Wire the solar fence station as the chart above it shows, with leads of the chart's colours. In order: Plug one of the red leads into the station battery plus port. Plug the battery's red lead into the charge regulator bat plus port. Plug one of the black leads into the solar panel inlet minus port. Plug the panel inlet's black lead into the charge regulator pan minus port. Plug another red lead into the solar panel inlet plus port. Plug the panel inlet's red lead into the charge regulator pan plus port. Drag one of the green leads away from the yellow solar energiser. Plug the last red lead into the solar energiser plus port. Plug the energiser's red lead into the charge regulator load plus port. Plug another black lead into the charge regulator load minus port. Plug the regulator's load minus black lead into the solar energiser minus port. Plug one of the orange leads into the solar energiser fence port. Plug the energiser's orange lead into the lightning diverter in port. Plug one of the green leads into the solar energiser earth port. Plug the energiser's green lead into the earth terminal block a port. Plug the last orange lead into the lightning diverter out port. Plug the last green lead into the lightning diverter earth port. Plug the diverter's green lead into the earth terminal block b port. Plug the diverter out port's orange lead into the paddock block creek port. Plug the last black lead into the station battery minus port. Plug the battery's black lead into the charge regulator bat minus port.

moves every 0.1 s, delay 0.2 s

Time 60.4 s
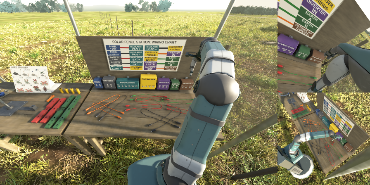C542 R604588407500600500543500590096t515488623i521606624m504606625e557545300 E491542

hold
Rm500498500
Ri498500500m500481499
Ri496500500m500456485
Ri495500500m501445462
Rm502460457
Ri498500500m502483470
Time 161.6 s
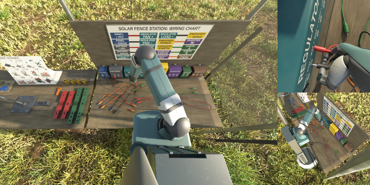C564 R479710394436554554557581486002t517534607i520556608m507545562e511579333 E500564

R502499505t505524485i505477484
Rt505524484i505477483
R500499504t506524484
R500499504
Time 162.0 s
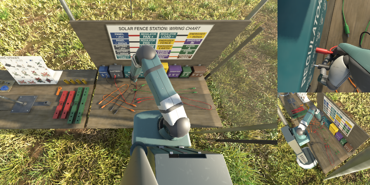C564 R480710396436555555557581485001t515534606i519556608m507545562e512579334 E500564

hold
hold
R498499498500499500500
R498499493
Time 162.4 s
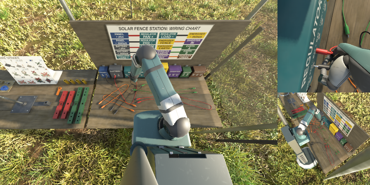C564 R480710396436555555557581485001t514535606i519556608m507545562e512579334 E500564

R499499493
R500499496
Rt505521487i504480487
Rt504518490i503483490m500500499
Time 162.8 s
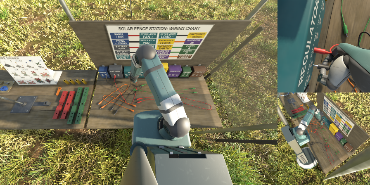C564 R480709393436554554557581486001t515534607i519556608m507545562e512578333 E500564

R500500500499500500500t504514493i502487493
R498501500494504499500t504512493i502488493
R497502501489508498500
R498501504491507498500
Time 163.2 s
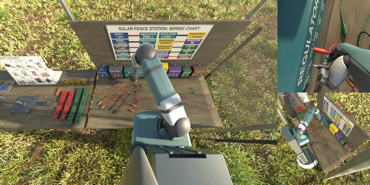C564 R480709393436555554557581484002t516534607i520556608m507545561e512578332 E500564

R500500507
R502499507
R503498506500501500500m500500501
Rt503515492i503485491
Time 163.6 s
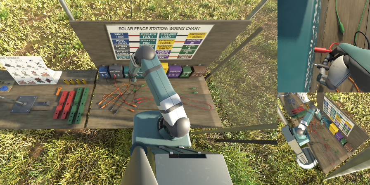C564 R479710395442562553557577472002t517534607i519556608m507545561e511579333 E500564

Rt504518490i503483489
Rt505520488i504481488
Rt505522486i505480486
R501499502t506524484i505478484
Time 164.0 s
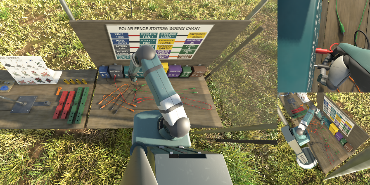C564 R480710396442562553556577471002t515534607i519556608m507545562e512579333 E500564

Rt506525483i506477483
R501498504502503502500i505477483
R501498506504505504500
R500498509503504503500
